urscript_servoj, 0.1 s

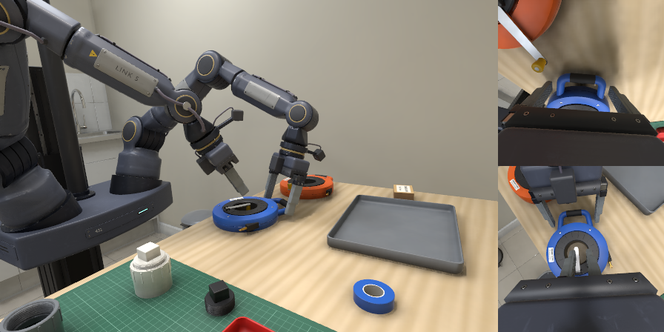R joints -18 43 14 96 -33 26 1, 516 72 84, 32 39 -86, 77 -64 0, 19. L joints -3 56 -6 62 1 75 52, 570 159 25, -22 -27 -94, 78 -63 0, 110. Torso joints 441. Camera 853 -467 277, -49 85 -22, 87 49 -6
servoj([-0.3222, 0.7477, 0.2390, 1.6827, -0.5779, 0.4611, 0.0238]) # right
rq_move(210) # right
servoj([-0.0462, 0.9716, -0.0978, 1.0800, 0.0095, 1.3085, 0.9045]) # left
rq_move(0) # left
set_torso([0.441])

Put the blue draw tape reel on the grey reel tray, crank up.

servoj([-0.2195, 0.6426, 0.3191, 1.7018, -0.5227, 0.5501, -0.0779]) # right
servoj([-0.0846, 0.9132, -0.1115, 1.0987, -0.0236, 1.3136, 0.9024]) # left
